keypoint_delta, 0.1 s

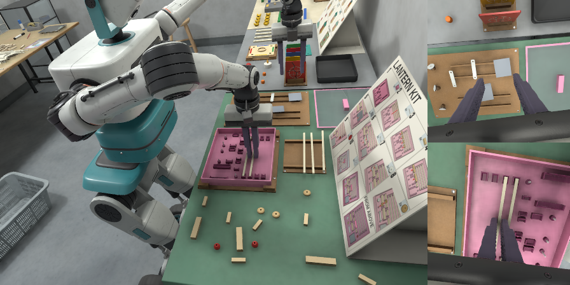R 18 625 707, 0 100 0, -98 0 21, 9. L 196 523 1012, 0 100 0, 99 0 -14, 58. Base. Camera 647, -10 62 78, 99 16 0

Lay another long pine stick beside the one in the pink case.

R500498500504500499496500501 B500500500
